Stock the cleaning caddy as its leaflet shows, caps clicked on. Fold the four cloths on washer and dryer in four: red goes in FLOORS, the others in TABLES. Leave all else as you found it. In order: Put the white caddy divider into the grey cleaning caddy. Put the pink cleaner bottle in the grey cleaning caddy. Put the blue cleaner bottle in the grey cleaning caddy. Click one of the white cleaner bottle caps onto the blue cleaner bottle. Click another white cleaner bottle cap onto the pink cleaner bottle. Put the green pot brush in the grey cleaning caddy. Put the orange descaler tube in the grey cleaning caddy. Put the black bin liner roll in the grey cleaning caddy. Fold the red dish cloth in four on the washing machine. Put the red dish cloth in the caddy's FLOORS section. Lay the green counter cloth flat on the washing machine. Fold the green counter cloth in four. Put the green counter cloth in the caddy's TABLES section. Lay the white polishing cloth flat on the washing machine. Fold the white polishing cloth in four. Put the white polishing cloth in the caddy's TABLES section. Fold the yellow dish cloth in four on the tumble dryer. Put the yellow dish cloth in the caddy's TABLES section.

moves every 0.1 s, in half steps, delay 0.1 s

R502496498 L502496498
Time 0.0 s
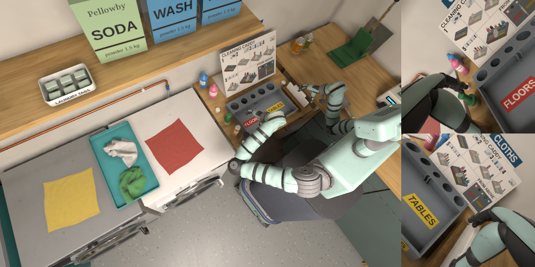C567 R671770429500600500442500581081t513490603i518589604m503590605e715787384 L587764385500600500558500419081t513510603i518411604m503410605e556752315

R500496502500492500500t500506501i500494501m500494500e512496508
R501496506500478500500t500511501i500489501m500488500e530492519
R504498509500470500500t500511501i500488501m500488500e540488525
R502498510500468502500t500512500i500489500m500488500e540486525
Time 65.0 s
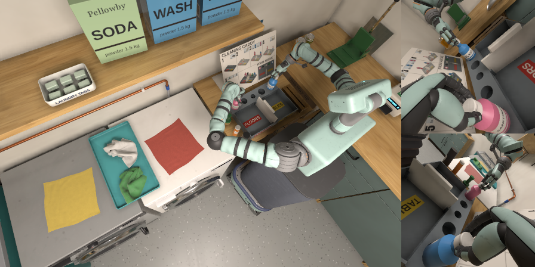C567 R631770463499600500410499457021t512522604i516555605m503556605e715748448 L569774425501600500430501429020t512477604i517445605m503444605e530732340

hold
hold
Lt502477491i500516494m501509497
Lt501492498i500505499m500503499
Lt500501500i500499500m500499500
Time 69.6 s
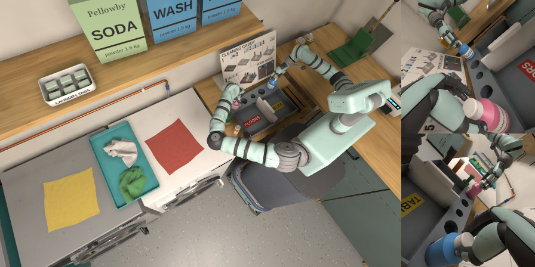C567 R632774464497600499410497457020t511522604i516554605m503556605e715752446 L569774425501600500430501429048t513491604i517430605m504431605e529732340

hold
hold
hold
R500498498
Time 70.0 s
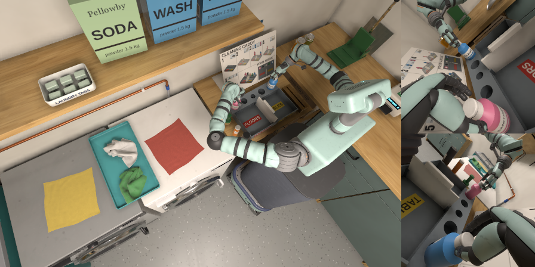C567 R632774463497600499410497457020t511522604i516554605m503556605e715751447 L569774425501600500430501429048t513491604i517430605m504431605e529732340

R500502498
R502504498
R502504498
hold
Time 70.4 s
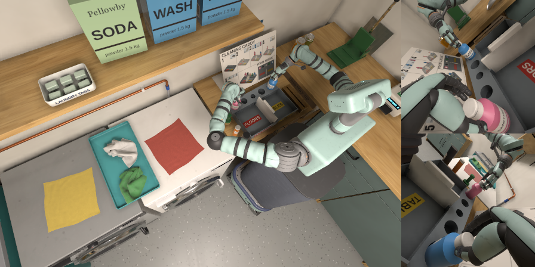C567 R632775463497600499410497457020t511522604i516554605m503556605e715752446 L569774425501600500430501429048t513491604i517430605m504431605e529732340

hold
hold
Rt503524492i501485495m501492497
Rt501508498i500495499m500497499
Rt500499500i500501500m500501500
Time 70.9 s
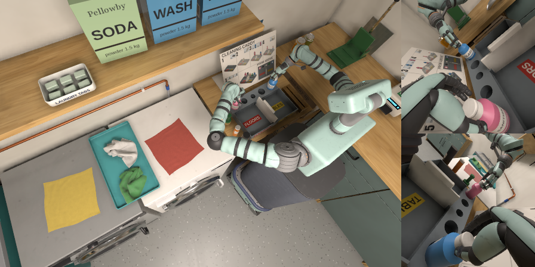C567 R632775463497600499410497457021t512522604i517554605m503556605e715752446 L569774425501600500430501429048t513491604i517430605m504431605e530732340

Rt500499500i499502500
Rt500499500i499502500m500502500
R500500498t500499500i499502500m500503500
Rt500495499i500506500m500506500
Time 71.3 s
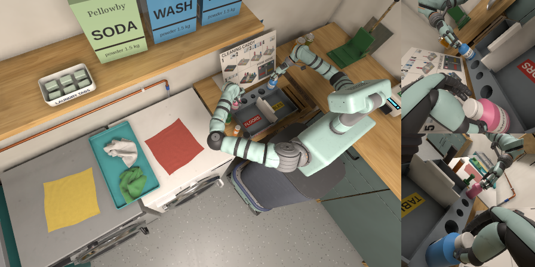C567 R632775463497600499410497457026t512519604i516556605m503557605e715752446 L569774425501600500430501429048t513491604i517430605m504431605e529732340

Rt501489499i501512500m500511500
Rt501487500
Rt501492500i501508500
Rt500498501m501503501
